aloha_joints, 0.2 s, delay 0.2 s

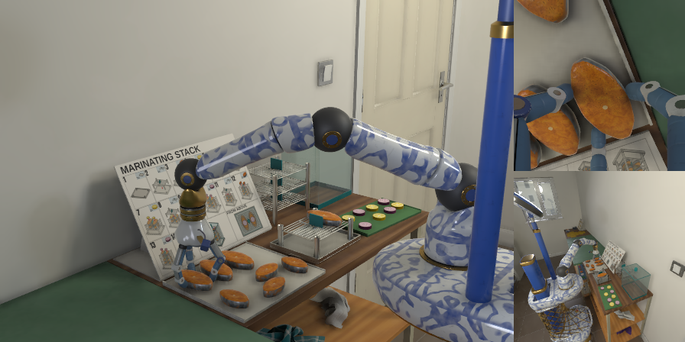R joints -50 58 -17 59 16 65 0, 514 406 30, 0 0 -100, 83 55 0, 61, tips 0 -38 146, 35 20 146, -33 18 146. Torso joints 502. Base. Camera -463 1278 704, 63 -71 -30, -75 -66 -1
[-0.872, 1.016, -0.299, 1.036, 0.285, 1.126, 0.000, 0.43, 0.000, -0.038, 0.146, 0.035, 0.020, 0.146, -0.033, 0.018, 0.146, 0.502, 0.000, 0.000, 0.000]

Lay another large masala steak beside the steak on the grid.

[-0.860, 0.841, -0.310, 1.230, 0.260, 1.108, -0.051, 0.32, 0.000, -0.032, 0.145, 0.025, 0.015, 0.144, -0.025, 0.015, 0.144, 0.502, 0.000, 0.000, 0.000]
